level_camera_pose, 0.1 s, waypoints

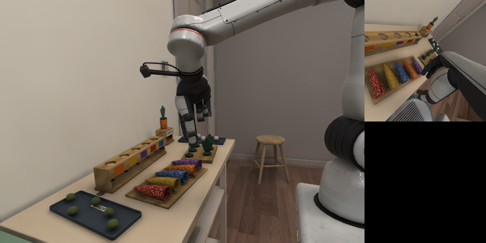R 20 171 629, 11 99 -5, -4 6 100, 53, tips 22 29 177, 34 104 178, 9 103 178, -14 57 94, -31 55 85. Base. Camera 1103, -1 19 98, 100 4 0
R505543407511599495496506600053t500500500i500500500m500500500r500500500l500500500 B500500500

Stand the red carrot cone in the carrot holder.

R496549400504600509512491599054m501501500r499500500l501499500
